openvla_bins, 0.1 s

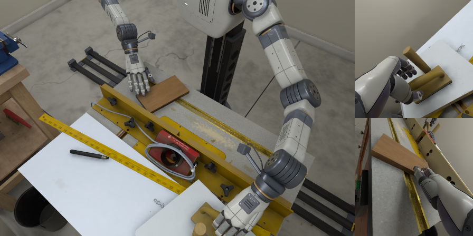R -159 -158 1138, 4 69 72, 29 68 -67, 31, tips 56 104 74, 28 144 95, 4 156 99, -18 146 97, -40 121 88. L 132 279 690, -17 65 74, 74 -41 53, 43, tips 15 -18 124, 21 -76 126, 4 -77 126, -12 -78 122, -28 -79 109. Base. Camera 846, 1 -55 -83

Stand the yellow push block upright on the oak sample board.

128 128 128 128 128 128 41 128 128 128 128 128 128 129 128 129 128 129 127 128 128 128 128 130 129 128 128 128 57 128 127 128 128 130 128 128 131 128 128 130 128 128 130 128 128 128 128
